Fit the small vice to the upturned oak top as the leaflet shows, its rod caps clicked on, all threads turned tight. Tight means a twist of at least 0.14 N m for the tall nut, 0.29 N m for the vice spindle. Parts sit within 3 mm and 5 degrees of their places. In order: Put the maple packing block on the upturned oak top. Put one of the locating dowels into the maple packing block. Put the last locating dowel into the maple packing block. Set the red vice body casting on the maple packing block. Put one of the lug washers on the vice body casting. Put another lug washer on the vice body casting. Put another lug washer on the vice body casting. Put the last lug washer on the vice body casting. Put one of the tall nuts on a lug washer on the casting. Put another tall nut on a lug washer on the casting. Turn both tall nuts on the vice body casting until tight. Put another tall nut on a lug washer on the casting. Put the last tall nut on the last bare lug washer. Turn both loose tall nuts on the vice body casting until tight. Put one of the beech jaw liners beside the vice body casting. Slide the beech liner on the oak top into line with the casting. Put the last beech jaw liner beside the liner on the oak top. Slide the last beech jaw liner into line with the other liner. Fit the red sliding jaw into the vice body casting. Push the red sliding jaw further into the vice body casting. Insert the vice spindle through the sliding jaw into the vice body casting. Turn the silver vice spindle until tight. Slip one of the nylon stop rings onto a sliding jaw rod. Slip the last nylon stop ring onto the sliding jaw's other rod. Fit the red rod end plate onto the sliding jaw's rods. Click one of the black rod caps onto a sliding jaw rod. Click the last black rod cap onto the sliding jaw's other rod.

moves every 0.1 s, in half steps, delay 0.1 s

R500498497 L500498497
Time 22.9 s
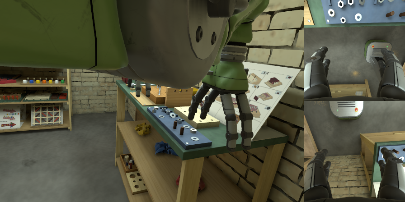C516 R538538345500600500469500595126t518426647i518574647m482574647r482426647e496490282 L490538425500600500531500405126t518574647i518426647m482426647r482574647e453495360

B500501500
B501504500
B501508500
R497500500 L497500500 B502512500
B502516500
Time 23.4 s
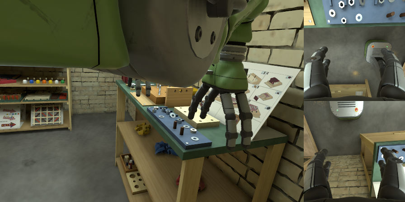C516 R538538346500600500469500595126t518426647i518574647m482574647r482426647e496490284 L490538427500600500531500405126t518574647i518426647m482426647r482574647e453495362

B503520500
B503523501
B504527501
B505531500
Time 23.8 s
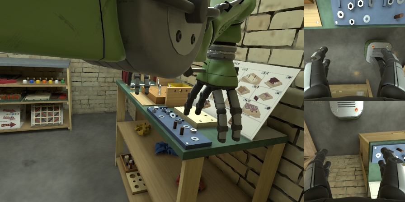C516 R536538356500600500469500595126t518426647i518574647m482574647r482426647e494490295 L488538436500600500531500405126t518574647i518426647m482426647r482574647e451495373

B506534500
B506538501
B506541501
B506544500
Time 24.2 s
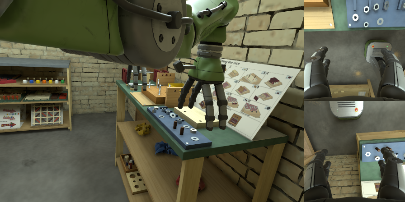C516 R535538369500600500469500595126t518426647i518574647m482574647r482426647e492490306 L486538449500600500531500405126t518574647i518426647m482426647r482574647e449495384

B507547500
B507550501
B508553501
B508554501
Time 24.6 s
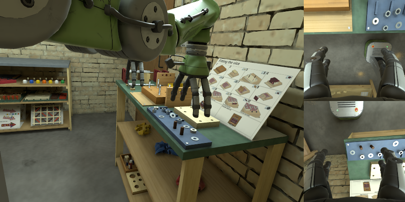C516 R531538388500600500469500595126t518426647i518574647m482574647r482426647e489490326 L482538469500600500531500405126t518574647i518426647m482426647r482574647e445495404

B509557501
B509559501
B509560501
B509562501
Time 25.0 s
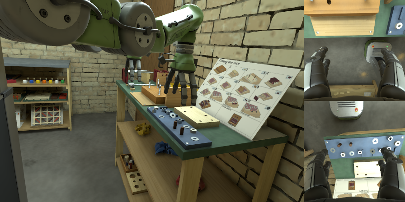C516 R527538413500600500468500595126t518426647i518574647m482574647r482426647e485490350 L478538493500600500531500405126t518574647i518426647m482426647r482574647e441495428

B509563501
B509564500
B510565501
B510565501
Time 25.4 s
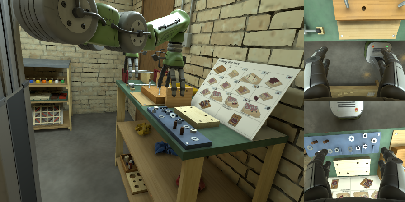C516 R522538439500600500468500595126t518426647i518574647m482574647r482426647e480490376 L472538519500600500532500405126t518574647i518426647m482426647r482574647e436495454

B510565501
B510566501
B510565501
B510565501
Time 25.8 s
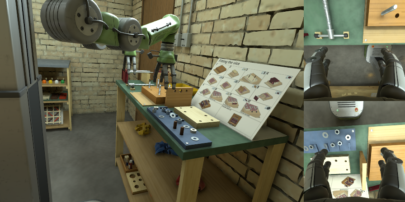C516 R517538467500600500468500595126t518426647i518574647m482574647r482426647e475490404 L467538547500600500532500405126t518574647i518426647m482426647r482574647e431495482

B510565501
B509563501
B509561501
B509560500
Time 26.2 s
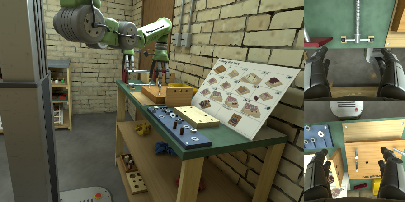C516 R511538498500600500468500595126t518426647i518574647m482574647r482426647e469490438 L461538578500600500532500405126t518574647i518426647m482426647r482574647e425495515

B509559500
B508558501
B508555501
B508553501
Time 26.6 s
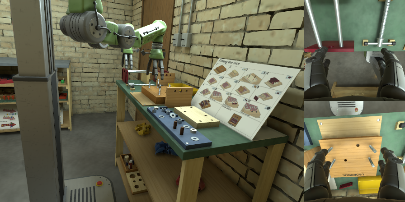C516 R507538520500600500467500595126t518426647i518574647m482574647r482426647e466490456 L457538600500600500532500405126t518574647i518426647m482426647r482574647e421495534

B508550501
B507548501
B507545500
B506542500
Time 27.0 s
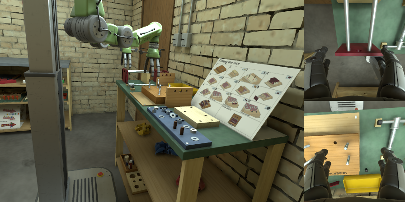C516 R503538542500600500467500594126t518426647i518574647m482574647r482426647e462490478 L453538621500600500533500405126t518574647i518426647m482426647r482574647e417495555

B506538501
B505535501
B505532500
B504529500
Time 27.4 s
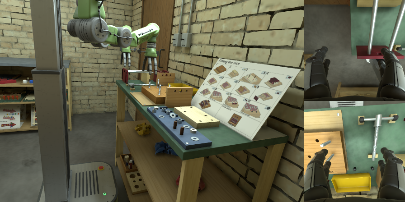C516 R500538559500600500467500594126t518426647i518574647m482574647r482426647e459490494 L449538638500600500533500406126t518574647i518426647m482426647r482574647e414495572

B504524500
B503520501
B502517500
B502513500
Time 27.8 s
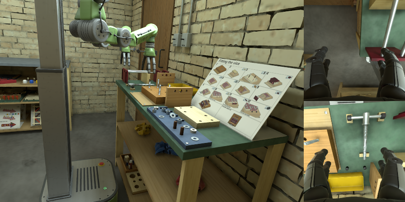C516 R498538569500600500467500594126t518426647i518574647m482574647r482426647e457490505 L447538649500600500533500406126t518574647i518426647m482426647r482574647e412495582

B501509500
B501505500
hold
hold
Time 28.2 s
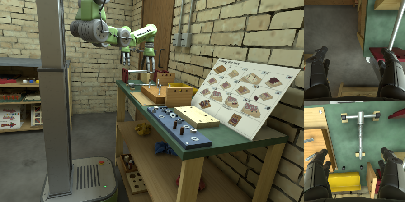C516 R497538573500600500467500594126t518426647i518574647m482574647r482426647e456490509 L447538653500600500533500406126t518574647i518426647m482426647r482574647e411495587

hold
hold
hold
R506500482500494500500t500502500i500498500m500498500r500502500 L518498496500512500500t500498500i500502500m500502500r500498500
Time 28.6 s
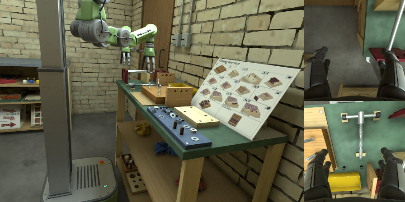C516 R497538573500600500467500594126t518426647i518574647m482574647r482426647e456490509 L447538652500600500533500406126t518574647i518426647m482426647r482574647e411495587

R515500459500486500500t500505500i500495500m500495500r500505500 L544496491500524500500t500492500i500508500m500508500r500492500
R530500433500478500500 L574492485500540500500t500488500i500512500m500512500r500488500
R539500414500472500500t500506502i500491503m500491503r500509503 L593490479500550500500t500489500i500511500m500511500r500489500
R543502402500468500500t500501500i500499500m500499500r500501500 L606492479501558498500t500496501i500502501m500502501r500498501
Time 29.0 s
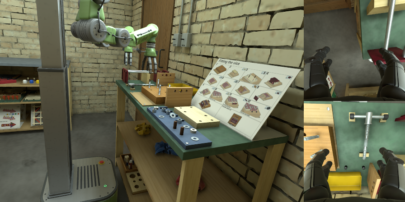C516 R500538566500600500458500591123t518430647i518569647m482569647r482431647e456491504 L455538651499600500517500401117t518567647i518433647m482433647r482567647e415494589

R545502399500466500500t500504501i500492502m500492502r500508502e496504452 L610492480501560498500t500492502i500515502m500515502r500485502
R545500399497466500500t500511502i500483502m500483502r500517502 L610490480500562497500t500502500i500503500m500503500r500497500
R542500399497466500500t500500499i500500499m500500499r500500499 L610490480500562497500t500501499i500501499m500501499r500499499
R544498398497466500500t500496499i500508498m500508498r500492498 L610490480501562498500t500501498i500496498m500496498r500504498
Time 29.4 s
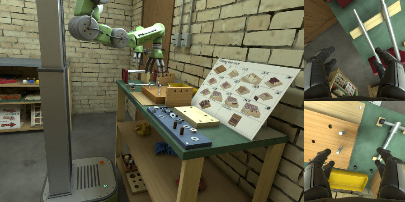C516 R510539545499600501438499578109t518436648i518561649m482561649r482439649e454491493 L478536647499600500473499404097t518558648i518445648m482445648r482555648e427493594

R545500396498464499500t500492498 L610492480501562498500t500491500i500512500m500512500r500488500
R545500396498464499500i500507498m500507498r500493498 L610492480500562497500t500498499i500500499m500500499r500501499
R545500396499464502500e502492484 L610492480500560497500e578490519
R544498398499466502500 L607496480501558496500r500507499
